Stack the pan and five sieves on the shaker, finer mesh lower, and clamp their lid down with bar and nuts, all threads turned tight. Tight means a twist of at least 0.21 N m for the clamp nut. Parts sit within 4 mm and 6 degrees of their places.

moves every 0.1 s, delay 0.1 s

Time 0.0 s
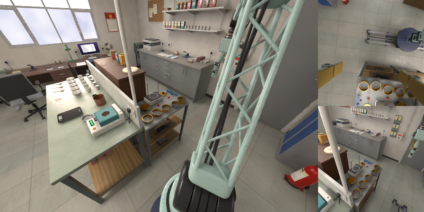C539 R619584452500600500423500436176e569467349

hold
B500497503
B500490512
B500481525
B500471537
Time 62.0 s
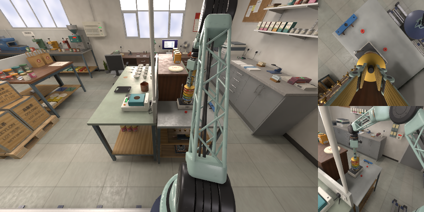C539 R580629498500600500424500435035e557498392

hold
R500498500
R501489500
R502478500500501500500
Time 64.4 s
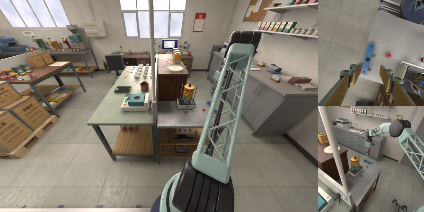C539 R653661491499600499401499486065e601529397

R508549500501508498500
R505546500501507498500
R503536499501505499500
R501523500501503499500
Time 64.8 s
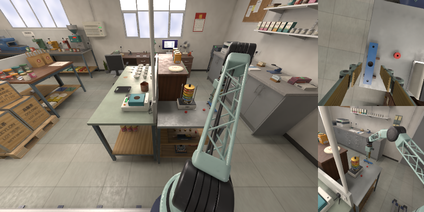C539 R655681491499600499400499497065e604540401

R500511500
hold
R500500499500500500500
hold
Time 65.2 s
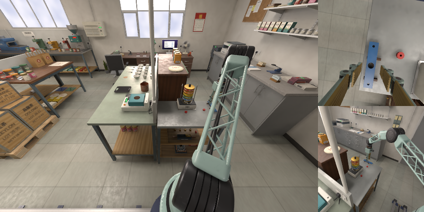C539 R656683491500600500400500498065e605541402

hold
R500510500
R500520500
R500523501
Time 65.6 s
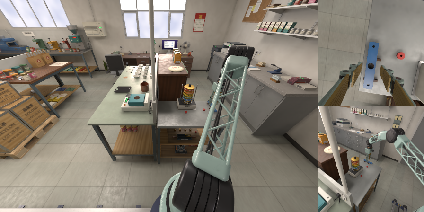C539 R656688491500600500400500498065e605544402

R500517500
R500508500
R500503500
hold
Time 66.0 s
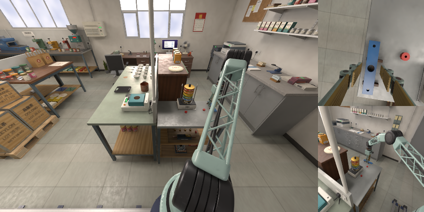C539 R656692491500600500400500498065e606547403

R500500500500500500460
hold
hold
hold
hold
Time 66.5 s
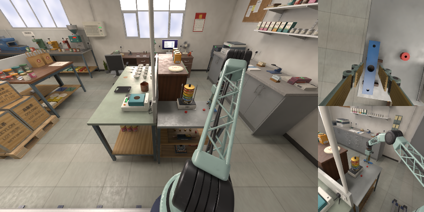C539 R656693491500600500400500498047e606547403

hold
hold
hold
R500489500
R499477500500498500500
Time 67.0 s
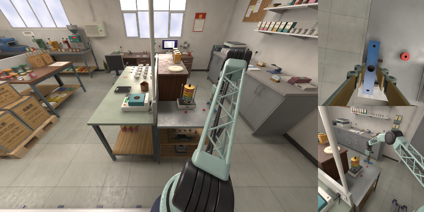C539 R656693491500600500400500498037e606547403

R498462499500492500500
R498454500500486500500
R497450501499483500500
R495450501499482501500
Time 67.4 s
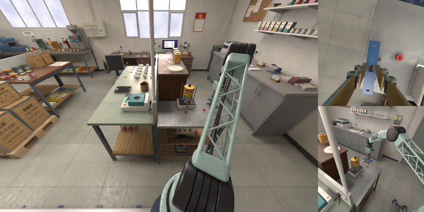C539 R655678491501600501401501486037e603537400

R493451501499482501500
R491450501499482500500
R487451501499483500500
R484452502499483500500
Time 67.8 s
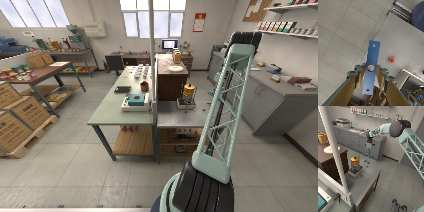C539 R652656491500600501409501459037e599525396

R481453502499482501500
R478455502499482501500
R473459502500483501500
R467463503500483501500
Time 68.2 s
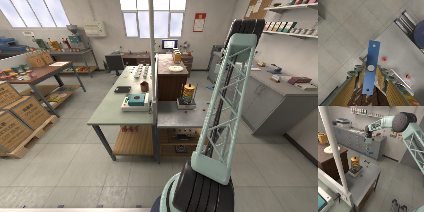C539 R642633492500600500425501434037e590511391

R462468504499482500500
R459474504499482500500
R454481504499483501500
R452487504499483501500
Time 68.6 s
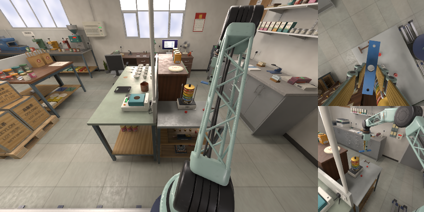C539 R628621494501600501444501417037e582504389

R451492505499482501500
R451494504499482501500
R451495504500483501500
R451498504500483501500
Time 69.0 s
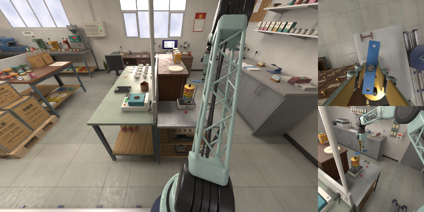C539 R606617496501600500468500405037e570498388

R452500504500483501500
R456503504500484501500
R468507503500489501500
R480509502500494501500
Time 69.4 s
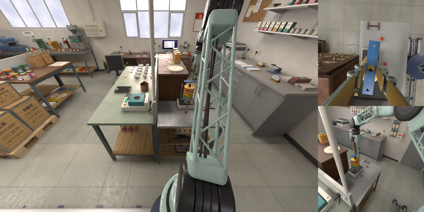C539 R583617498501600500496500400037e557495388

R492507501500497502500
R498502500
hold
hold
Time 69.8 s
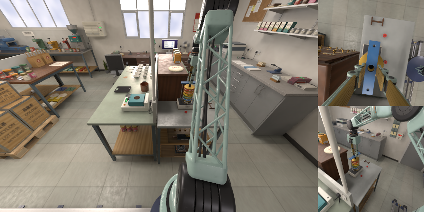C539 R580620498500600500500500400037e556495389

R500502500
R500504500
R500505500
R500505500
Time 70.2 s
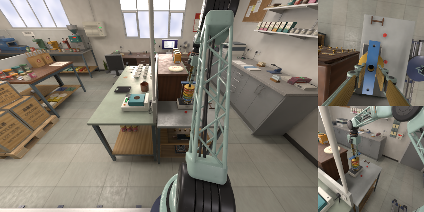C539 R580621498500600500500500400037e556496389

R500505500
R500505500
R500505500
R500506500
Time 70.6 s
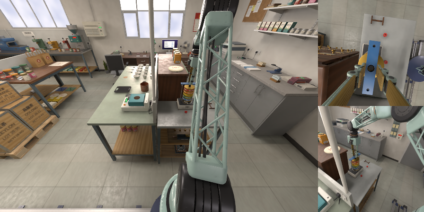C539 R580623498500600500500500400037e557496390

R500510500
R500513499
R500513500
R500509500
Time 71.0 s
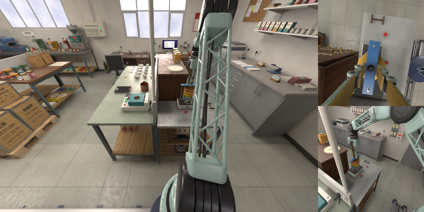C539 R580628498500600500500500400037e557498391

R500505500
hold
hold
hold
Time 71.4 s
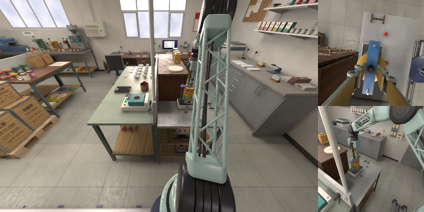C539 R580630498500600500500500400037e557499392

R500500500500500500516
hold
hold
hold
hold
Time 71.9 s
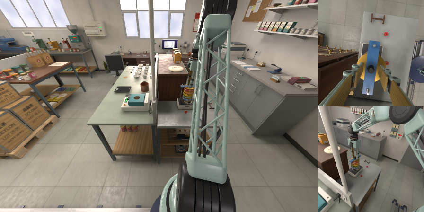C539 R580630498500600500500500400054e557499392

hold
R500494500
R500484499500501500500
R499475496500505500500
R500472493500511500500
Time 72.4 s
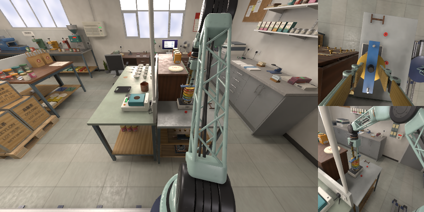C539 R580627497500600500499500400054e557497391

R500475485500515500500
R500482476499517500500
R499490469499518500500
R498500468499518500500
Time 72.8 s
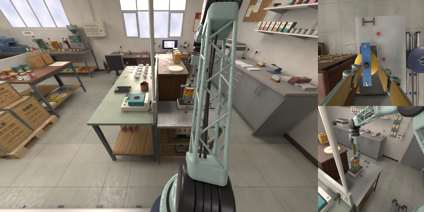C539 R580616489500600501475501403054e555486380

R496508467499518501500
R494513469499518501500
R493519473499518500500
R492526479499518500500
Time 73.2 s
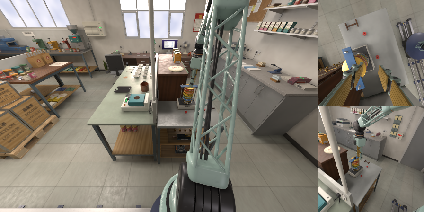C539 R578619477500600501452501412054e554480374

R494530486499518500500
R496532491499518500500
R497534493499518501500
R498535495499517501500
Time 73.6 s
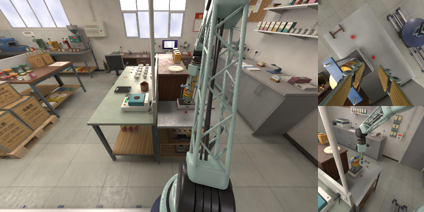C539 R575634469500600501427501432054e554482375

R498535496499517500497
R498534497500518500497
R499535497500518500497
R500535498501518500500
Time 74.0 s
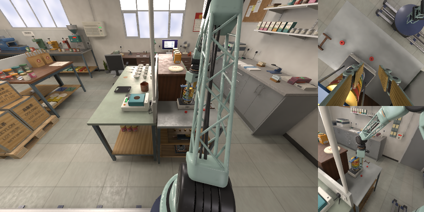C539 R574650468500600499411500455051e556488382

R499535499501518500500
R499534498500518500500
R499534499500518500500
R499535499501517499500
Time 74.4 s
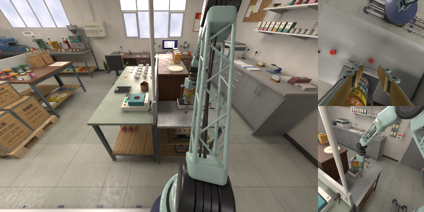C539 R574663467500600499402499478051e557494388

R500534499501517499500
R500533500501517500500
R500529500500514500500
R500522499501509500500
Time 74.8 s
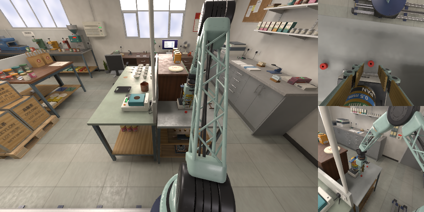C539 R574679467500600500400500505051e558502395

R500514500501505500500
hold
R500500500
hold
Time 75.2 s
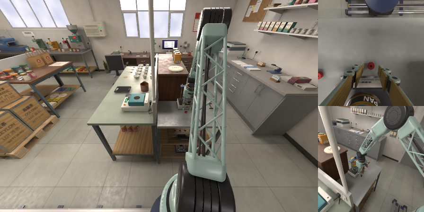C539 R574685467500600500401500515051e559506398

hold
R500506500
R500513500
R500518501
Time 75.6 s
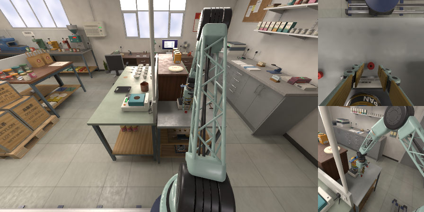C539 R574687467500600500401500515051e559508399

R500517500
R500514500
R500510500
R500505500
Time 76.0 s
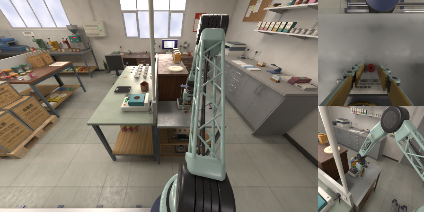C539 R574694467500600500401500515051e560512402

hold
hold
R500500500500500500460
R500501500500500500460
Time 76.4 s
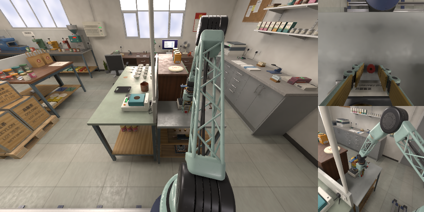C539 R574695467500600500401500515051e560512402

R500500500500500500460
R500500500500500500460
R500500500500500500468
hold
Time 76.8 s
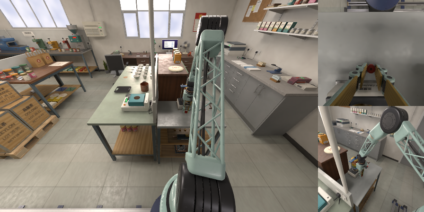C539 R574695467500600500401500515029e560512402

hold
hold
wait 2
R499489499500499500500
R498477499500497500500
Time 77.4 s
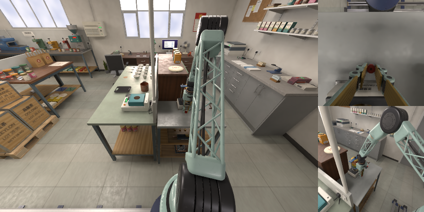C539 R574695467500600500401500514028e560512402

R497468498500492500500
R496465499500486500500
R495463498499483500500
R494461497499482500500
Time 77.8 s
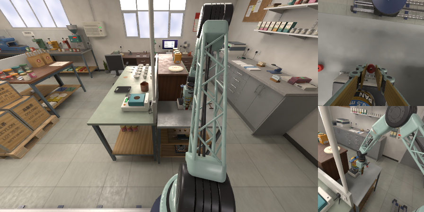C539 R572678466500600501400500495028e557501394

R494462497499482500500
R493462497499483500500
R493462497498483500500
R493462497498482500500
